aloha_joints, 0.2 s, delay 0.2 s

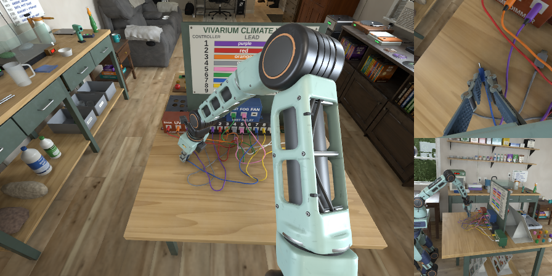R joints 1 45 28 105 -22 17 -16, 546 254 23, 22 30 -93, 80 -60 -1, 11. Torso joints 379. Base. Camera 1 138 669, 72 3 -70, 4 -100 0
[0.017, 0.777, 0.488, 1.833, -0.382, 0.301, -0.282, 0.08, 0.379, 0.000, 0.000, 0.000]

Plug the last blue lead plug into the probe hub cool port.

[0.054, 0.707, 0.532, 1.869, -0.357, 0.341, -0.290, 0.00, 0.379, 0.000, 0.000, 0.000]
